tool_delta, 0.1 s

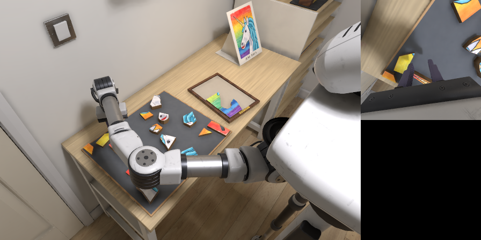R -262 775 649, 1 100 0, 98 -1 21, 37. Base. Camera 842, 0 74 67, 100 0 0

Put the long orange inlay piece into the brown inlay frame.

R482443502501501463500 B500500500
